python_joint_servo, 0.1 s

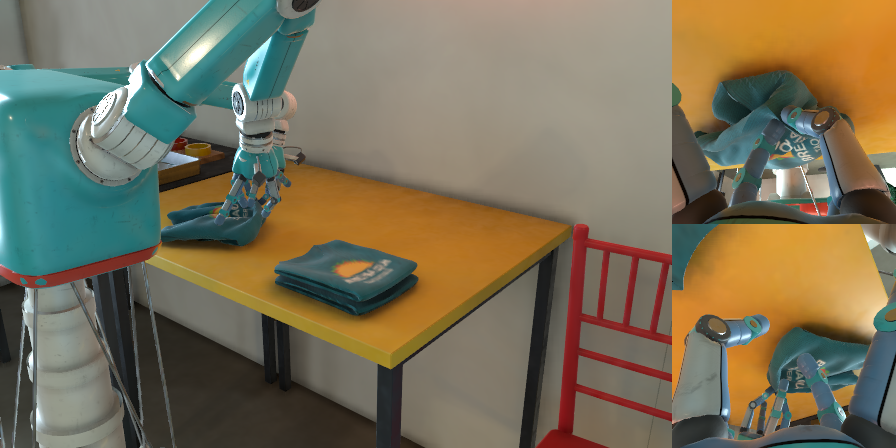R joints 142 64 -143 142 -76 30 158, 314 -206 116, 8 19 -98, -16 97 18, 37, tips 0 -25 123, 96 0 108, 0 26 123, -96 0 108. L joints 96 6 -83 48 -69 93 5, 455 -44 59, -32 2 -95, 55 -81 -20, 1, tips 0 6 123, 95 0 109, 0 -8 121, -70 0 124. Torso joints 372. Base. Camera -440 -1147 534, 67 65 -36, 69 -72 -1
right.servo_j([2.476, 1.124, -2.492, 2.478, -1.326, 0.524, 2.750])
right.gripper.move(0.037)
right.move_thumb(0.000, -0.025, 0.123)
right.move_index(0.096, 0.000, 0.108)
right.move_middle(0.000, 0.026, 0.123)
right.move_ring(-0.096, 0.000, 0.108)
left.servo_j([1.668, 0.109, -1.444, 0.833, -1.202, 1.615, 0.082])
left.gripper.move(0.001)
left.move_thumb(0.000, 0.006, 0.123)
left.move_index(0.095, 0.000, 0.109)
left.move_middle(0.000, -0.008, 0.121)
left.move_ring(-0.070, 0.000, 0.124)
torso.move(0.372)
base.move(0.000, 0.000, 0.000)

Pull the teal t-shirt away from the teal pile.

right.servo_j([2.384, 1.129, -2.420, 2.462, -1.388, 0.512, 2.805])
right.gripper.move(0.031)
right.move_thumb(0.000, -0.023, 0.123)
right.move_index(0.096, 0.000, 0.107)
right.move_middle(0.000, 0.023, 0.123)
right.move_ring(-0.095, 0.000, 0.108)
left.servo_j([1.668, 0.107, -1.444, 0.830, -1.202, 1.615, 0.081])
left.gripper.move(0.000)
left.move_thumb(0.000, 0.003, 0.122)
left.move_index(0.096, 0.000, 0.107)
left.move_middle(0.000, -0.003, 0.119)
left.move_ring(-0.067, 0.000, 0.125)
